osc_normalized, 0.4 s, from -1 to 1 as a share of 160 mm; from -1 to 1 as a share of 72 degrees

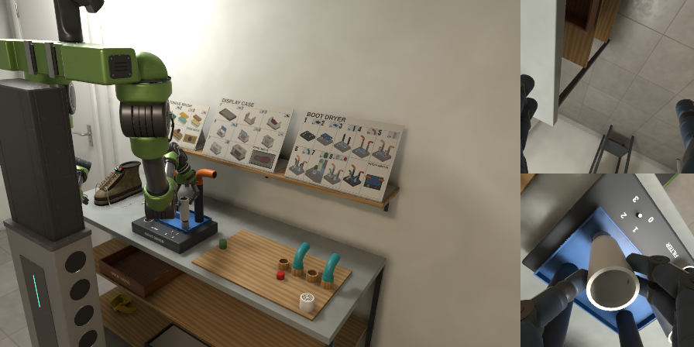R 506 60 990, -7 5 -100, -77 63 8, 32, tips 0 -23 144, 12 25 146, -12 26 146. L 230 478 927, 21 38 -90, -94 -18 -29, 126, tips 0 75 145, 12 -74 147, -12 -74 147. Base. Camera -609 -1021 1700, 80 50 -35, 54 -84 4

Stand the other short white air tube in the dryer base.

[0.005, -0.005, -0.097, 0.000, 0.000, 0.000, 0.73, 0.000, 0.000, 0.000, 0.000, 0.000, 0.000, 0.000, 0.000, 0.000, 0.000, 0.000, 0.000, 0.000, 0.000, 0.000, -1.00, 0.000, 0.000, 0.000, 0.000, 0.000, 0.000, 0.000, 0.000, 0.000, 0.000, 0.000, 0.000]
